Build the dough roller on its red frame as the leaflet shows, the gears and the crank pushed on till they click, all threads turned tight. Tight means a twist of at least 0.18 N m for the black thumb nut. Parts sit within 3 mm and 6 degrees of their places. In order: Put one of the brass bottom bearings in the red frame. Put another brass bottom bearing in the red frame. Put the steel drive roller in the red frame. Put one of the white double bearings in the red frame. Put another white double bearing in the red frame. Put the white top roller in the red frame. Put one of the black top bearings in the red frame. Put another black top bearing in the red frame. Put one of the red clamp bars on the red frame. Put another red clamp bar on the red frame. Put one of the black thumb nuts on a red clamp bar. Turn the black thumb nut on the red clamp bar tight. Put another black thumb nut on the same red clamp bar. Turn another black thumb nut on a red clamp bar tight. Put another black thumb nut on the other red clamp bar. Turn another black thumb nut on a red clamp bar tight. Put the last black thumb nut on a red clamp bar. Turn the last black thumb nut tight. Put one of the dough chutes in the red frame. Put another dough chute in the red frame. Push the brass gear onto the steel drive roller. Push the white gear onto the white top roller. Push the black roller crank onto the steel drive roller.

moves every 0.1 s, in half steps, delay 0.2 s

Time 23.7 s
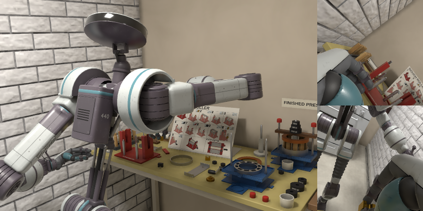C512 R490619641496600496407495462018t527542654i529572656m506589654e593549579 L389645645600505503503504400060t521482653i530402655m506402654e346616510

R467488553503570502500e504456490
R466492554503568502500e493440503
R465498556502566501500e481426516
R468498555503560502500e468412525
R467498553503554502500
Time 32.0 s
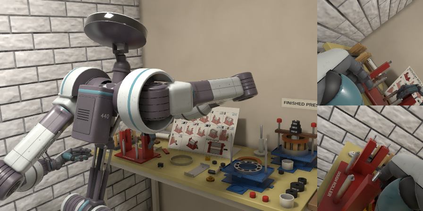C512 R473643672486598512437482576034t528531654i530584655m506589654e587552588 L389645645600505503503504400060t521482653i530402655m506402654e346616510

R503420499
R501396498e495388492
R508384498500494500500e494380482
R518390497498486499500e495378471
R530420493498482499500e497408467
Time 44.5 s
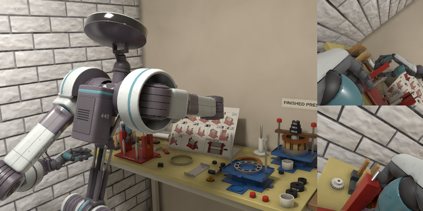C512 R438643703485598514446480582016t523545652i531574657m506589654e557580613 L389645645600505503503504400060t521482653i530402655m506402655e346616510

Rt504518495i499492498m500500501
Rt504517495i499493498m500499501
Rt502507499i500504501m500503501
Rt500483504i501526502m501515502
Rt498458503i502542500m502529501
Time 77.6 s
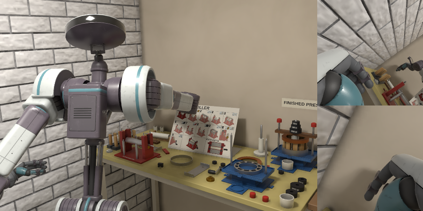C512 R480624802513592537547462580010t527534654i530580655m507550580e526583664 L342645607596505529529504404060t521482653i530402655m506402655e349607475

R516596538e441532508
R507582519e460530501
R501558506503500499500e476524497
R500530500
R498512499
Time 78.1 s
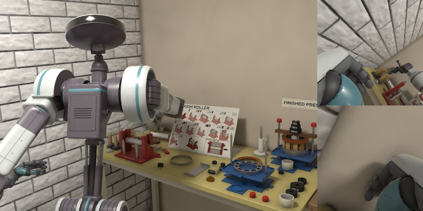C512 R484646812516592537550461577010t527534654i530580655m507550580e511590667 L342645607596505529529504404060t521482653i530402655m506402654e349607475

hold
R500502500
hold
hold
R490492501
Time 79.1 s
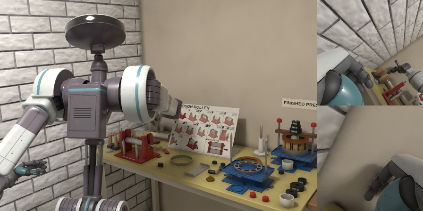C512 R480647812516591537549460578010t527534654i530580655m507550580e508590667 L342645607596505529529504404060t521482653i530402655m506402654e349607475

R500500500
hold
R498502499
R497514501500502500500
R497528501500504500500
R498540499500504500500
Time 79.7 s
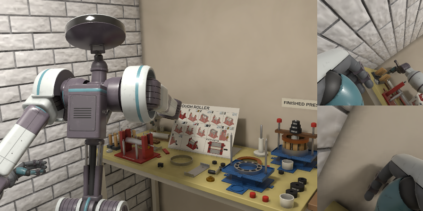C512 R480648812516591537549460577010t527534654i530580655m507550580e507591667 L342645607596505529529504404060t521482653i530402655m506402654e349607475

R500542500
R500534500
R500520500
hold
hold
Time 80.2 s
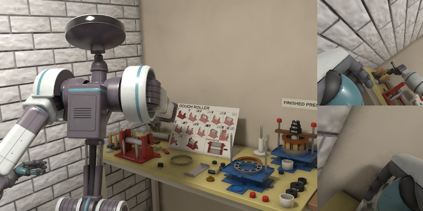C512 R480657812516591537551460576010t527534654i530580655m507550580e502595667 L342645607596505529529504404060t521482653i530402655m506402654e349607475

R500500500
hold
Rt500508500i500491500
Ri500489500
Ri500489499
Rt500505499i500490499
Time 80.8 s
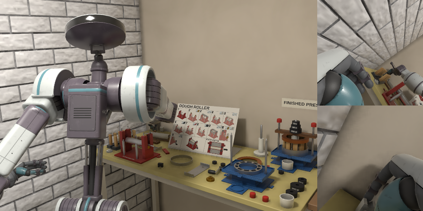C512 R480657812516591537551460576003t527539654i530575655m507550580e502595667 L342645607596505529529504404060t521482653i530402655m506402654e349607475

Rt501508498i499488498
Rt501511496i499488498 L500500500
R500504500t501514495i499484495
Rt502516494
Rt502517494
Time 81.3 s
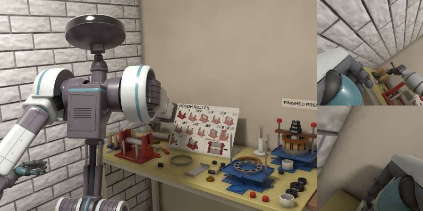C512 R479657812516591537551460576001t527540654i530572657m507550580e502595667 L342645607596505529529504404060t521482653i530402655m506402655e349607475

hold
hold
R498488499e511490502
R493472493e525486501
R474460474500492500500e550494491
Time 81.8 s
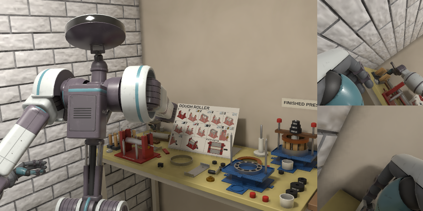C512 R479656812516591537551460576000t527541653i530572657m507550580e503594667 L342645607596505529529504404060t521482653i530402655m506402654e349607475

R448464451500480500500e569504479
R436478437500472500500e573510473
R432496435499470502500e565514472
R436516439498474503500e545518476
R446526450499480502500e526520481
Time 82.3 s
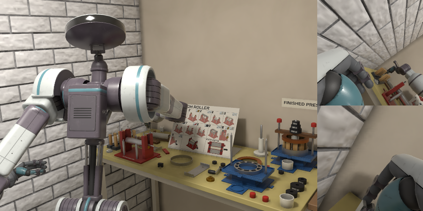C512 R466649799509591540536459584000t527541653i530572657m507550580e519595662 L342645607596505529529504404060t521482653i530402655m506402654e349607475

R466530472e509518489
R486528489
R497520498
hold
hold
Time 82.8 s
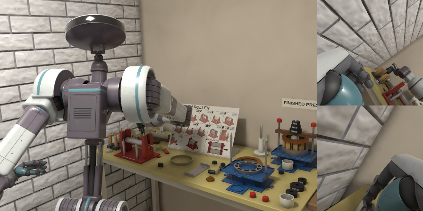C512 R458656792505591541529460587000t527541653i530572657m507550580e522599659 L342645607596505529529504404060t521482653i530402655m506402655e349607475

hold
R500502500
R500506500
R500508500
R500508500
R500508500
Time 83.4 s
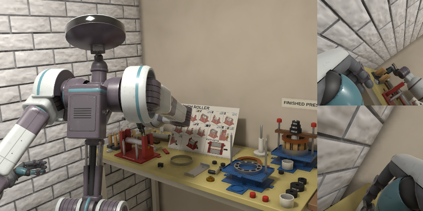C512 R458657792505591540529460587000t527541653i530572657m507550580e521600659 L342645607596505529529504404060t521482653i530402655m506402654e349607475

R500500500
hold
hold
hold
hold
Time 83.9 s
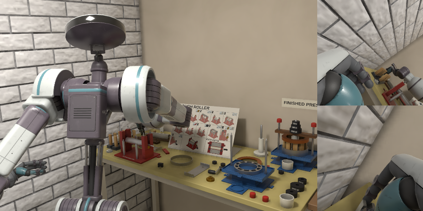C512 R458657792505591540529460587000t527541653i530572657m507550580e521600659 L342645607596505529529504404060t521482653i530402655m506402654e349607475

hold
Rt500499500i499489496
Rt505490500i500508500
Rt507487500i500511501
Rt509489499i501512501
Rt500499500i500505500
Rt496505500i500499498
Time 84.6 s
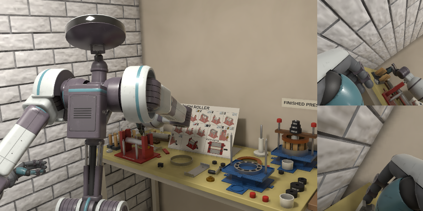C512 R458657792505591540529460587014t532530653i530580657m507550580e521600659 L342645607596505529529504404060t521482653i530402655m506402655e349607475

Rt494506501
Rt496504501
hold
Rt499501500
hold
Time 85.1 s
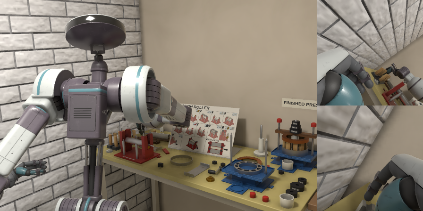C512 R458657792505591540529460587011t528534654i530580655m507550580e521600659 L342645607596505529529504404060t521482653i530402655m506402655e349607475

hold
R500472500
R500442500
R500432500e516468508
R499448497
R502470501
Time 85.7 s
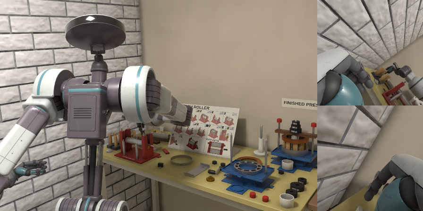C512 R458649793505591541529460587010t528534654i530580655m507550580e524596660 L342645607596505529529504404060t521482653i530402655m506402655e349607475

R502490501
hold
hold
Rt500497500i500504500m501497508
Rm501501513
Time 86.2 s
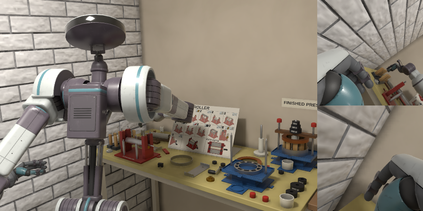C512 R458643792505591540529460587010t528534654i530580655m507550580e525595660 L342645607596505529529504404060t521482653i530402655m506402654e349607475

Rm501502514
Rm500504514
Rm499505514
Rm499506514
Rm499508514
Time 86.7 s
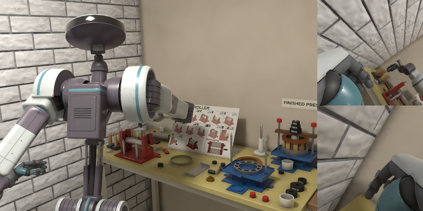C512 R458643792505591540529460587016t528532654i530584655m508552601e525595660 L342645607596505529529504404060t521482653i530402655m506402655e349607475

Rm500509514
Rm500511513
Rm500512512
Rm500509510
Rm499506508
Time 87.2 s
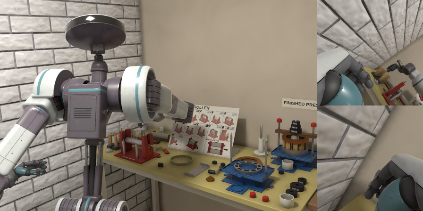C512 R458643792505591540529460587024t528532654i530584655m507567624e525595660 L342645607596505529529504404060t521482653i530402655m506402654e349607475

R500500500497498501500m500503507
R499502502487496502500m500503507
R501502503475494503500m500503507
R501502506460490504500m500503507
R502506508451486503500m499503506e464450532
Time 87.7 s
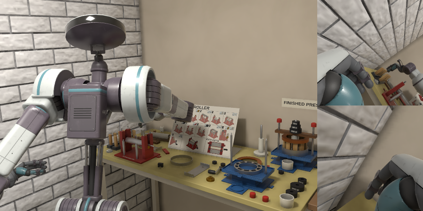C512 R458644792503595531527469591027t528531654i530584655m507575637e524592662 L342645607596505529529504404060t521482653i530402655m506402655e349607475

R497512505465490504500m499504506
R498520499483496501500m500504506
R499518497m500505506
Rm500505506
Rm500505505
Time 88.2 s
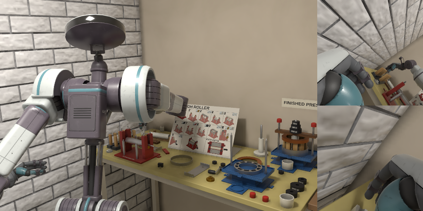C512 R457648792500600506520494598031t528531654i530584655m506581647e517587666 L342645607596505529529504404060t521482653i530402655m506402654e349607475

Rm500506505
R500502500m500504503
R500510500500510500500
R500520500500518500500
R499532502500518500500
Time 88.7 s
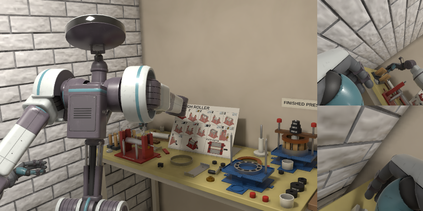C512 R458648792501600506524494597035t528531654i530584655m506588654e516587666 L342645607596505529529504404060t521482653i530402655m506402654e349607475

R498540503500516500500
R499536502500510500500
R498522499
R502508501
hold
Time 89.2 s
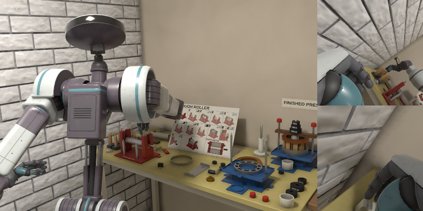C512 R457657792501600506535494594035t528531654i530584655m506588654e511591667 L342645607596505529529504404060t521482653i530402655m506402655e349607475

hold
R498500499
Rt500509500i500492499
Rt500511500i500489500
Ri500489500
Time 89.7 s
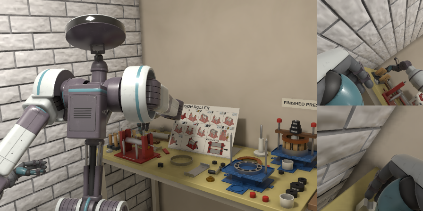C512 R457657792501600506534494594032t528533654i530582655m506588654e510591667 L342645607596505529529504404060t521482653i530402655m506402654e349607475

Ri500491500
Ri499490499
Rt499504499i499487497
Rt499507498i499485496
Rt499510497i499485495
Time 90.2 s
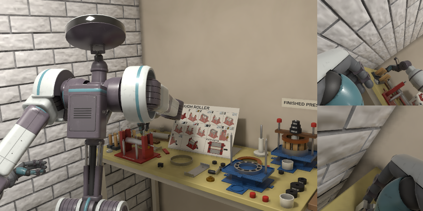C512 R457657792501600506534494594021t528539654i530571656m506588654e510591667 L342645607596505529529504404060t521482653i530402655m506402654e349607475

Rt500515496
Rt501519494
hold
hold
R502480501e508484503
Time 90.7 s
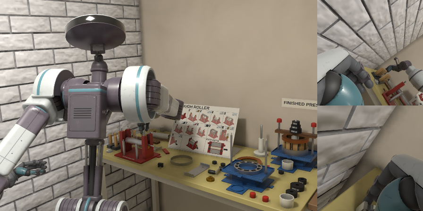C512 R457657792501600506534494594019t526540654i529570656m506588654e510591667 L342645607596505529529504404060t521482653i530402655m506402654e349607475

R502454501
R500418500500492500500
R498398496498484499500
R500382496500480500500e539444505
R497380489497476501500e541442502
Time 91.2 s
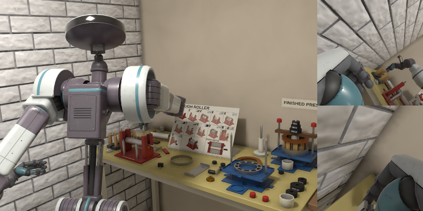C512 R457642792501600506529493596019t526540654i529571656m506588654e515584667 L342645607596505529529504404060t521482653i530402655m506402654e349607475

R493388470497472501500e550452496
R488400448497470501500e560460487
R484416424497468501500e568472478
R478432406497466501500e567482471
R475454395496466500500e567492468
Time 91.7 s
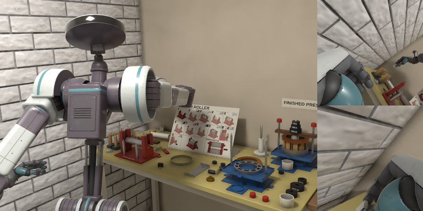C512 R455613781500600506503494600019t526540654i529571656m506589654e531572665 L342645607596505529529504404060t521482653i530402655m506402654e349607475

R472468389496464500500e563496466
R472488386496464500500e559504466
R472490386496464500500e553504464
R471498383496466500500e547508466
R471498383496466500500e543506468
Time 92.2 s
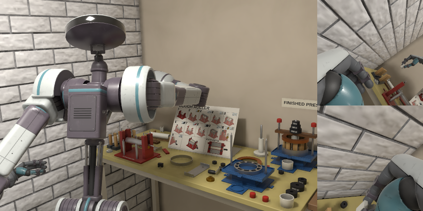C512 R448605751500600505470495595019t526540654i529571656m506589654e547571656 L342645607596505529529504404060t521482653i530402655m506402655e349607475

R471504383496468500500e538508469
R471504383496470500500e534508472
R471510383496472500500e529510473
R471524388496476500500e525516475
R475544407496480500500e518526478
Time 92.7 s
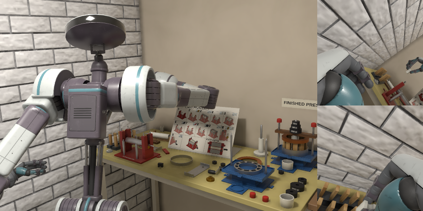C512 R440605720500600504444496583019t526540654i529571656m506589654e557574647 L342645607596505529529504404060t521482653i530402655m506402654e349607475

R482562430496484500500e513534480
R491558461
R497540489
R498522499
R498508499
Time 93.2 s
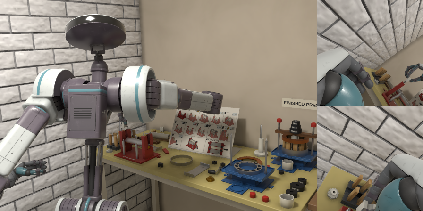C512 R436617704500600503435498576019t526540654i529571656m506589654e560581643 L342645607596505529529504404060t521482653i530402655m506402654e349607475

hold
hold
R500502500502500501500
R500504496511498502500
R504506490520496503500
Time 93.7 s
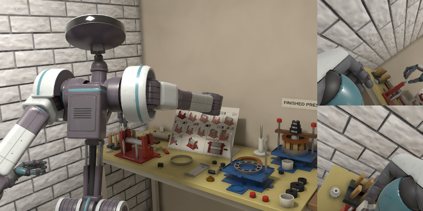C512 R436618704499600503435498576019t526540654i529571656m506589654e560581642 L342645607596505529529504404060t521482653i530402655m506402654e349607475

R504506490516498501500
R500504496
R498504499
R497506498
R498504499499500502500
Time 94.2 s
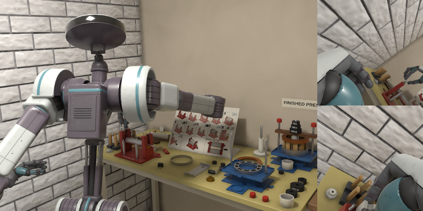C512 R436620703499599513434490575019t526540654i529571656m506589654e563584639 L342645607596505529529504404060t521482653i530402655m506402654e349607475

R500502500
R503504502496500502500
R503508502495500504500
R502510504493500507500
R502512504492500509500
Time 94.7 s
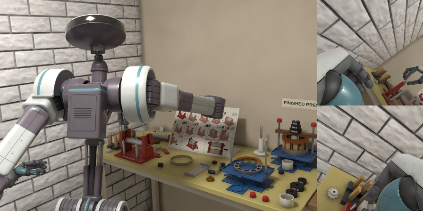C512 R436621703497599510435490575019t526540653i529571656m506589654e563585638 L342645607596505529529504404060t521482653i530402655m506402654e349607475

R502508504494500506500
R502502501
hold
hold
R500502500
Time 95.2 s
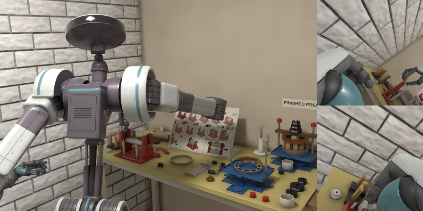C512 R437623703492600506435490575019t526540653i529571656m506589654e564586637 L342645607596505529529504404060t521482653i530402655m506402655e349607475

R500514500
R500530500
R500542500e500514493
R500546500
R498542499t505503501
